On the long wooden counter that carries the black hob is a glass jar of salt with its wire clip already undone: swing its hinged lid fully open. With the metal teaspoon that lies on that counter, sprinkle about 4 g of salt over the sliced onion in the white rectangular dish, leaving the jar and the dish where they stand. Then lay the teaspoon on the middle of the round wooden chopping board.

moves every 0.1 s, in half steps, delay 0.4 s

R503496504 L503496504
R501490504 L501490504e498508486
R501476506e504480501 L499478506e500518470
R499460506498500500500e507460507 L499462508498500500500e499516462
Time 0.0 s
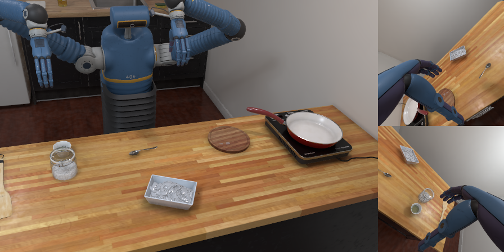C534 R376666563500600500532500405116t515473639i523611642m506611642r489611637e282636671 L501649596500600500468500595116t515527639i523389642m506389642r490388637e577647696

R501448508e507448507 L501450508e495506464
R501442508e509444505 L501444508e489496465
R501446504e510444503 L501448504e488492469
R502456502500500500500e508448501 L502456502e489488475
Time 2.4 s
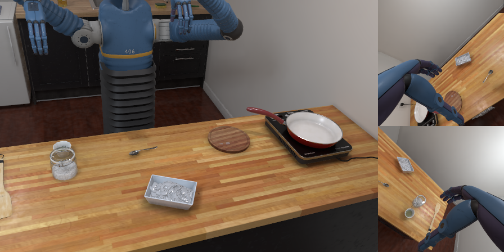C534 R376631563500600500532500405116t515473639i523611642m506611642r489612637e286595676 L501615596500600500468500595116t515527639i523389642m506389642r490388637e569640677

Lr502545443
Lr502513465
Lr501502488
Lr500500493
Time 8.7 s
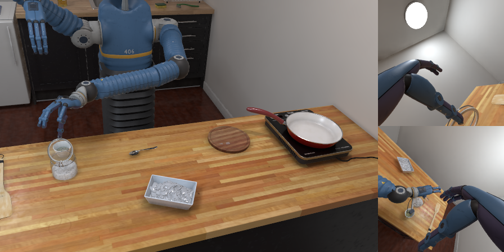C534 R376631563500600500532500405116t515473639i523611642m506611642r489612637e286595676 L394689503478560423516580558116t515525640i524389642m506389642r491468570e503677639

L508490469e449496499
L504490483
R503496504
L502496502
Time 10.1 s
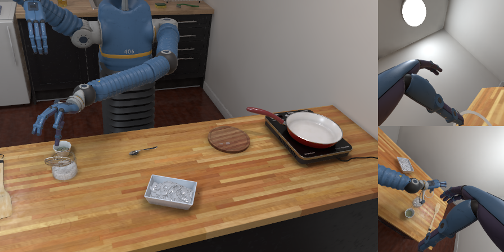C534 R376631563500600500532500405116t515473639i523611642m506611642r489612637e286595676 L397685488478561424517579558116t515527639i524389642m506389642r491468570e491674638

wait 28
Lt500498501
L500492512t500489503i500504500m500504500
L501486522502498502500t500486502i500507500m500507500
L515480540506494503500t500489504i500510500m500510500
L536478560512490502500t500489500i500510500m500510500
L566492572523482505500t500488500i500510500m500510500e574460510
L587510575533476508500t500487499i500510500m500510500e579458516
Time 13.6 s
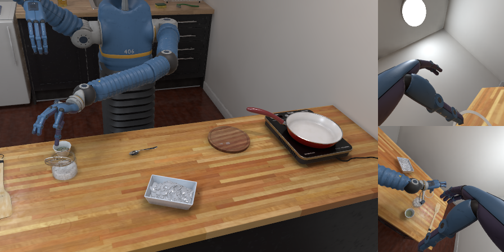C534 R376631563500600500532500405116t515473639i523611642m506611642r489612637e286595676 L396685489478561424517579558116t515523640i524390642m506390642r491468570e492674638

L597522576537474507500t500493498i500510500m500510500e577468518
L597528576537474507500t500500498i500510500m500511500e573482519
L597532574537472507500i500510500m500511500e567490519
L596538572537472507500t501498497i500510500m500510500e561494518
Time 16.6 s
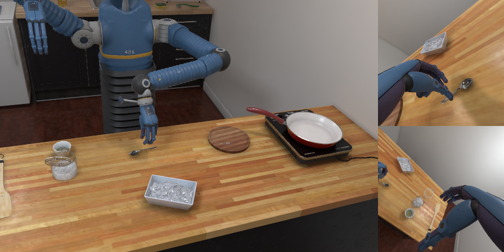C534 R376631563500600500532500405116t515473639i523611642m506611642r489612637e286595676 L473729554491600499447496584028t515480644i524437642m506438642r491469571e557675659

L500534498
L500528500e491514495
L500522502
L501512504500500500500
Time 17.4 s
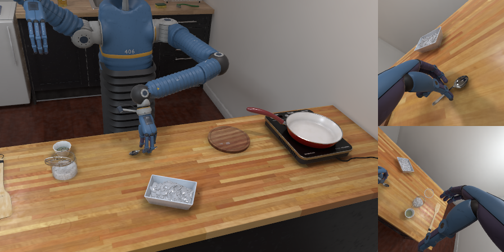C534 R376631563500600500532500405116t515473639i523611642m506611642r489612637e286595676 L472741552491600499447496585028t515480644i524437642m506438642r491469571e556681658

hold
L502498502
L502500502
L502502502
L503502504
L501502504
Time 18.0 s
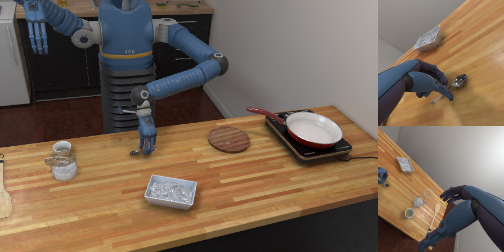C534 R376631563500600500532500405116t515473639i523611642m506611642r489612637e286595676 L472742552491600499447496585028t515480644i524437642m506438642r491469571e556682658

L500500502
L500500502
L502502502
Lm501499501
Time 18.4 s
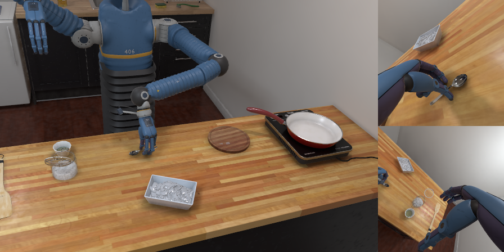C534 R376631563500600500532500405116t515473639i523611642m506611642r489612637e286595676 L472743552491600499447496584028t515480644i524437642m506438642r491469571e556682658

L500496502
L501496504
hold
Lm500499501
hold
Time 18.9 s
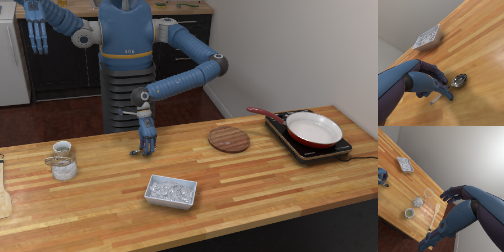C534 R376631563500600500532500405116t515473639i523611642m506611642r489612637e286595676 L472743552491600499447496585027t515480644i524437642m506438641r491469571e556683658

hold
L502500502t500499500i500501500m500501500
L504500501502502502500t500495500i500504500m500505500
L503500504
L503500504t500495500i500505500m499505500
Lt500495499i500505500m500504500
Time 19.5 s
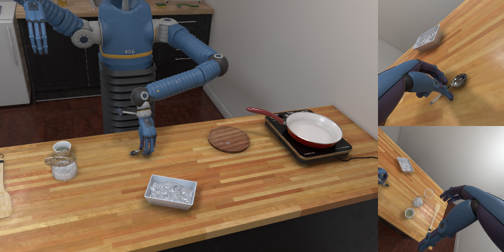C534 R376631563500600500532500405116t515473639i523611642m506611642r489612637e286595676 L472743552491600499447496585027t515480644i524437642m507438642r491469571e556683658

Li500505500m500504500
Lt500495500i500505500m500504501
Lt500495499i500505500m500504500
Lt500495499i500505500m500504500
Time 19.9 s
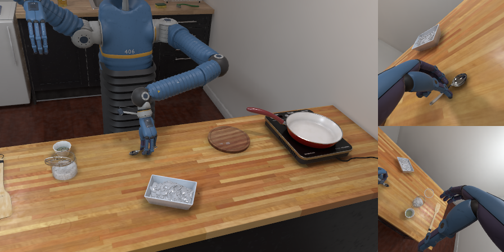C534 R376631563500600500532500405116t515473639i523611642m506611642r489612637e286595676 L472743552490600500448495585015t515474644i524444642m506444641r491469571e556683658

Lt499500500i500502500m500499500
Lt500497500i499502499m500502499r500500499
Lt500492500i499504498m499504498r500500496
Li499503498
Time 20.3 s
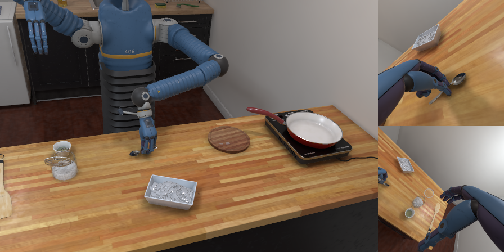C534 R376631563500600500532500405116t515473639i523611642m506611642r489612637e286595676 L472743552490600500447495585004t515468644i524449643m507448642r491469571e556683658

L501492504r500500496
L501484504i499503499r500499496
L500470502i499504499
L500454500r500499497
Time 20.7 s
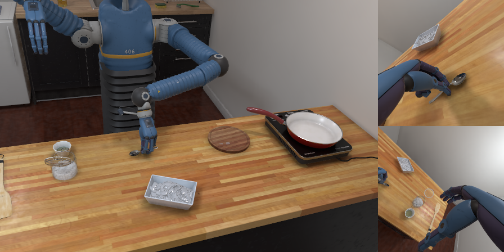C534 R376631563500600500532500405116t515473639i523611642m506611642r489612637e286595676 L472743552490600500447495585004t515468644i524450642m506449641r491469567e556683658

L489436495498504498500i499505498r500499497
L478426489495512495500e474462483
L461424479492520489500r500499497e461454479
L445426469490528485500e448458473
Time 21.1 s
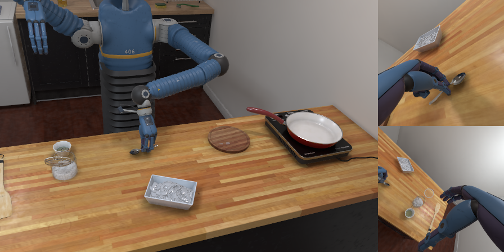C534 R376631563500600500532500405116t515473639i523611642m506611642r489612637e286595676 L472738552490600501448495585003t515467644i524449642m506449642r491467563e556681658

L433428463488534483500r500498498e440456472
L432440461487536481500
L430436457485538482500
L428450459485538482500
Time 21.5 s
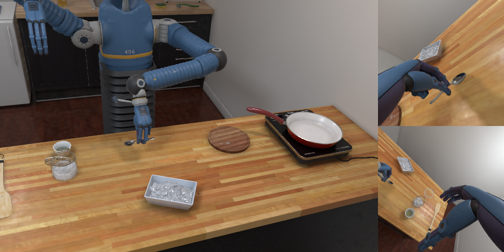C534 R376631563500600500532500405116t515473639i523611642m506611642r489612637e286595676 L464723547498600496460502592003t515467644i524449642m506449642r491466559e549671655

L426454457485538482500e432478475
L422456456485540480500e428476477
L422462456483542480500e428490475
L421468454483544480500e431496479
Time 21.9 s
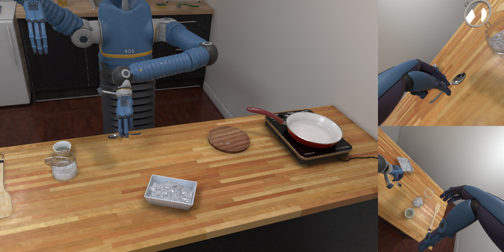C534 R376631563500600500532500405116t515473639i523611642m506611642r489612637e286594676 L449711537509599486488515598003t515467644i524449642m506449642r491464558e537664649

L421476454483544480500e426502477
L421482454483542480500e425506480
L421492454483542480500e423514480
L423496454483542480500
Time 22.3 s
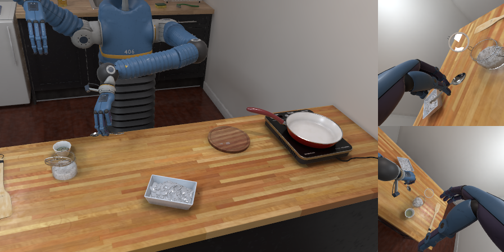C534 R376631563500600500532500405116t515473639i523611642m506611642r489612637e286595676 L433703526518594472521524595003t515467644i524449642m506449642r491464558e523659645

L428510459485540480500e427546483
L439526464488536483500e433566483
L458524473490526489500e448546489
L478518487493514495500
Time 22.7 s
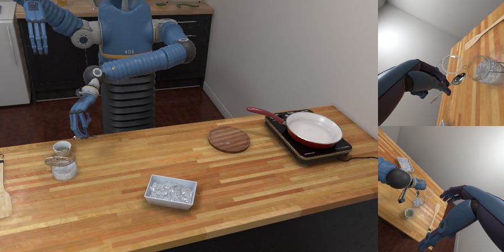C534 R376631563500600500532500405116t515473639i523611642m506611642r489612637e286594676 L415700514521587455553528580003t515467644i524449642m506449642r491464558e508660642

L492502497496506499500
hold
hold
hold
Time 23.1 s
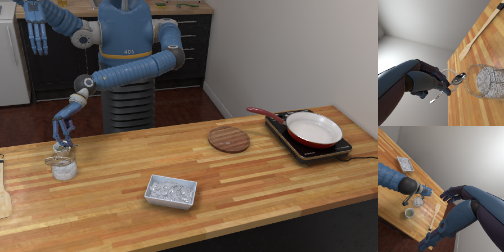C534 R376632562500600500532500405116t515473639i523611642m506611642r489612637e286595676 L406706507520582447569527567003t515467644i524449642m506449642r491464558e500668639

hold
hold
hold
L505496505
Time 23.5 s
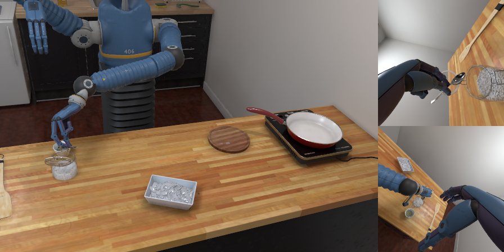C534 R376631563500600500532500405116t515473639i523611642m506611642r489612637e286594676 L405706507519581445570528566003t515467644i524450642m506449642r491464558e499668639

hold
hold
hold
hold
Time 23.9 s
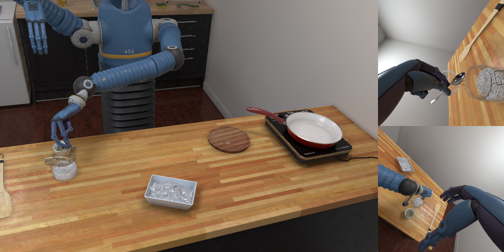C534 R376631563500600500532500405116t515473639i523611642m506611642r489612637e286594676 L405706507519582445570528566003t515467644i524450642m506449642r491464558e499668639

L499502504498500498500
L497512506495500495500
L491526511493502491500
L488536514490502487500e483536496
L488542514490500487500e481554494
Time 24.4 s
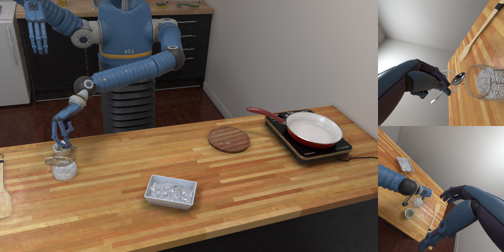C534 R376631563500600500532500405116t515473639i523611642m506611642r489612637e286594676 L405706507519581445570528566003t515467644i524450642m506449642r491464558e499668639

L488542514492500489500e481552496
L489536511493500491500e479536497
L491530511495500495500e480520499
L493526511e484520500
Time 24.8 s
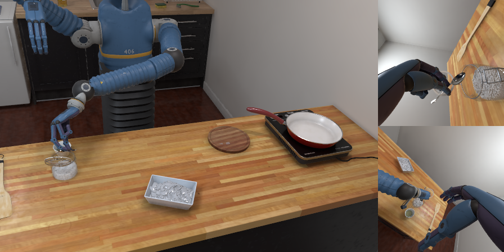C534 R376631563500600500532500405116t515473639i523611642m506611642r489612637e286595676 L403713509525577441573526563003t515467644i524450642m506449642r491464558e498675639

L497520508
L497524506502500502500
L497516504
L499510504
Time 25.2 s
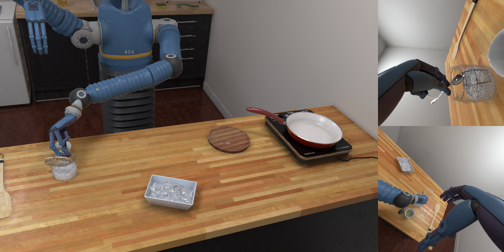C534 R376631563500600500532500405116t515473639i523611642m506611642r489612637e286595676 L401721510529573438574524563003t515467644i524450642m506449642r491464558e497679638

L499504506
hold
L501496504
hold
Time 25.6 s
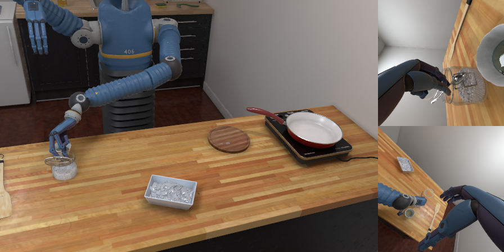C534 R376631563500600500532500405116t515473639i523611642m506611642r489612637e286595676 L400726511528574438574524563003t515467644i524450642m506449642r491464558e497682638

hold
hold
hold
L503496504
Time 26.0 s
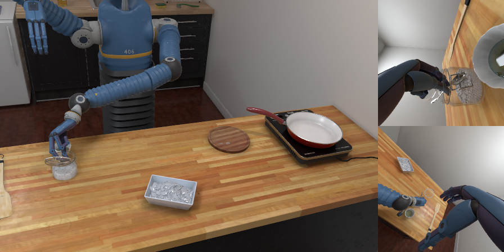C534 R376631563500600500532500405116t515473639i523611642m506611642r489612637e286595676 L400727511528573438574524563003t515467644i524450642m506449642r491464558e497683638

hold
Lt502493499m501503499
hold
hold
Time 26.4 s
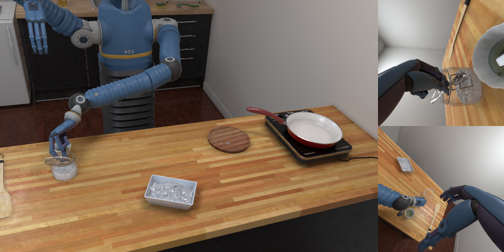C534 R376631563500600500532500405116t515473639i523611642m506611642r489612637e286595676 L400727511528573438574524563003t515467644i524450642m506449642r491464558e497683638

hold
hold
hold
hold
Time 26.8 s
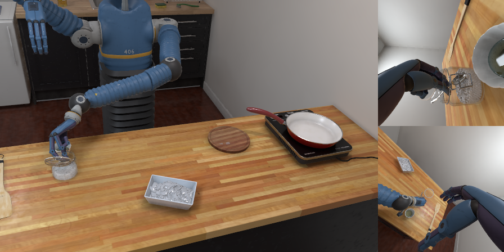C534 R376631563500600500532500405116t515473639i523611642m506611642r489612637e286595676 L400727511528573438574524563003t516467644i524450642m507449642r491464558e497683638

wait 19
Lt500493500
hold
hold
hold
hold
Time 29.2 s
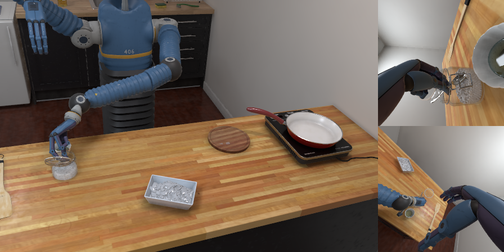C534 R376631563500600500532500405116t515473639i523611642m506611642r489612637e286595676 L400727511528573438574524563002t516466644i524450642m507449642r491464558e497683638

hold
hold
hold
hold
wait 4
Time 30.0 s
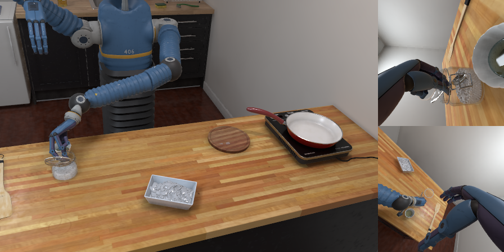C534 R376631563500600500532500405116t515473639i523611642m506611642r489612637e286595676 L400727511528573438574524563002t515466644i524450642m507449642r491464558e497683638

hold
hold
hold
hold
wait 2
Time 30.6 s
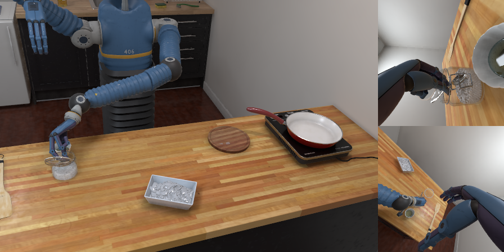C534 R376631563500600500532500405116t515473639i523611642m506611642r489612637e286595676 L400727511528573438574524563003t515467644i524450642m507449642r491464558e497683638

hold
hold
hold
hold
hold
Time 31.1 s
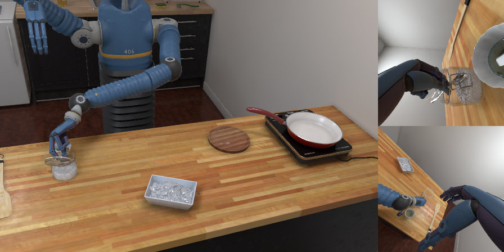C534 R376631563500600500532500405116t515473639i523611642m506611642r489612637e286595676 L400727511528573438574524563003t515467644i524450642m507449642r491464558e497683638

Li499504498m499504498
hold
hold
hold
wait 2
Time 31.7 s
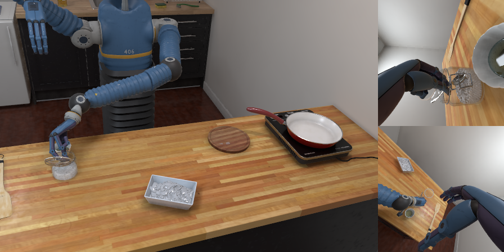C534 R376631563500600500532500405116t515473639i523611642m506611642r489612637e286595676 L400727511528573438574524563002t515466644i524450642m506449642r491464558e497683638

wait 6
L500496502500500502500
hold
hold
L503496504
hold
hold
hold
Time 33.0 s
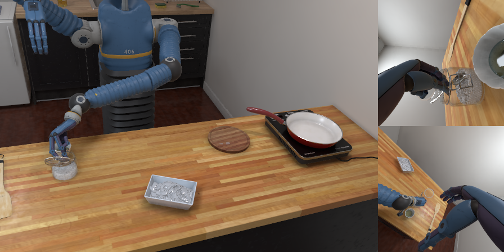C534 R376631563500600500532500405116t515473639i523611642m506611642r489612637e286595676 L400727511528574439574525563003t515467644i524449642m506449642r491464558e497683638

hold
hold
hold
hold
hold
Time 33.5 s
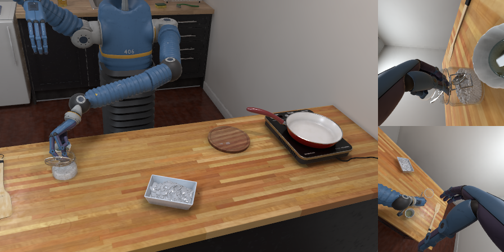C534 R376631563500600500532500405116t515473639i523611642m506611642r489612637e286595676 L400727511528574438574525563003t515467644i524449642m506449642r491464558e497683638

hold
hold
hold
hold
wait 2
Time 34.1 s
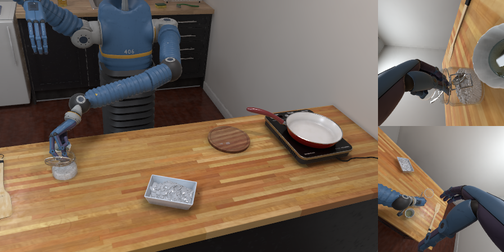C534 R376631563500600500532500405116t515473639i523611642m506611642r489612637e286595676 L400727511528574438574525563003t515467644i524449642m506449642r491464558e497683638

hold
hold
hold
hold
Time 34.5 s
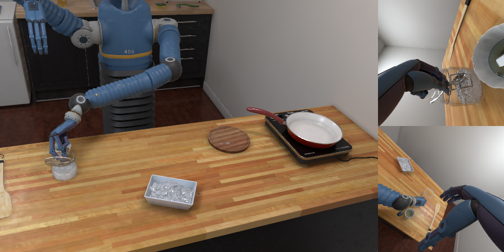C534 R376631563500600500532500405116t515473639i523611642m506611642r489612637e286595676 L400727511528574438574525563003t515467644i524449642m506449642r491464558e497683638

hold
hold
hold
hold
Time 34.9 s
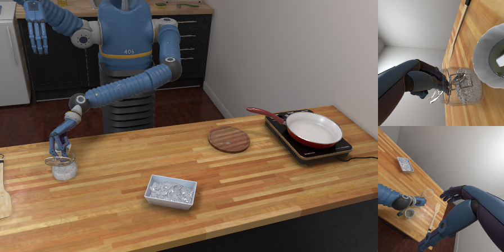C534 R376631563500600500532500405116t515473639i523611642m506611642r489612637e286595676 L400727511528574438574525563003t515467644i524449642m506449642r491464558e497683638

hold
hold
hold
hold
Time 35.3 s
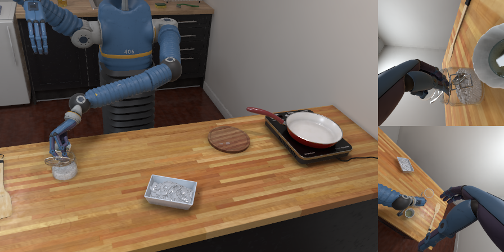C534 R376631563500600500532500405116t515473639i523611642m506611642r489612637e286595676 L400727511528574438574525563003t515467644i524449642m506449642r491464558e497683638

hold
hold
hold
hold
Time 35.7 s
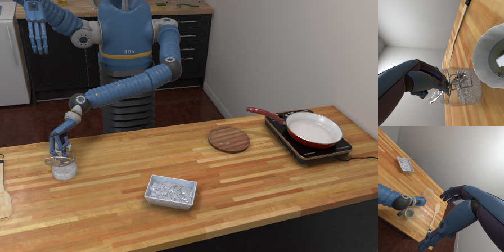C534 R376631563500600500532500405116t515473639i523611642m506611642r489612637e286595676 L400727511528574438574525563003t515467644i524449642m506449642r491464558e497683638

hold
hold
hold
hold
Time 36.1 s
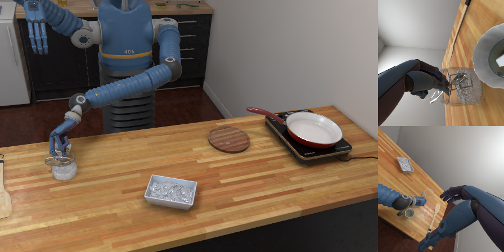C534 R376631563500600500532500405116t515473639i523611642m506611642r489612637e286595676 L400727511528574438574525563003t515467644i524449642m506449642r491464558e497683638

hold
hold
hold
hold
